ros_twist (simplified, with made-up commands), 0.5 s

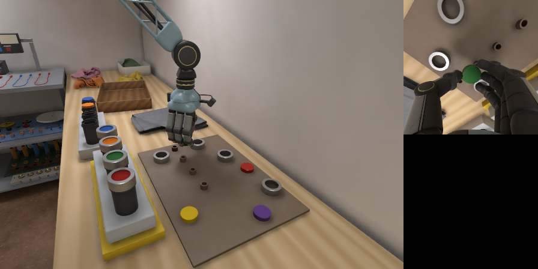R 579 -424 898, -4 1 -100, -97 24 4, 40, tips 0 -30 175, 30 23 177, 0 33 179, -30 23 177. Camera -123 -554 1279, 88 9 -46, 11 -99 2

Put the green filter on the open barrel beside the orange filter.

twist: {linear: {x: 0.045, y: 0.220, z: 0.062}, angular: {x: 0.00, y: 0.00, z: -0.43}}
gripper: {position: 0.026}
thumb: {thumb_x: 0.000, thumb_y: -0.005, thumb_z: 0.002}
index: {index_x: 0.000, index_y: 0.000, index_z: 0.000}
middle: {middle_x: 0.000, middle_y: 0.006, middle_z: -0.001}
ring: {ring_x: 0.000, ring_y: 0.000, ring_z: 0.000}
